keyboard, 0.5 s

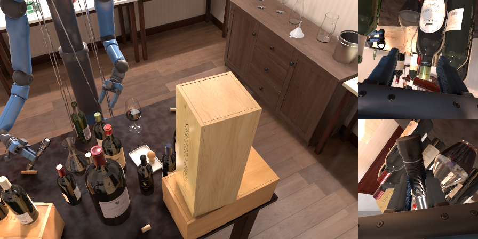R -720 1265 929, 86 28 -44, 10 75 66, 27. L -387 1151 1211, -34 52 -79, 92 -1 -40, 66. Base. Camera 2188, 1 73 69, 100 -1 0

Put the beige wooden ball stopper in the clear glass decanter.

R> x27 L> d96 r43 s72 i3 q18 l2
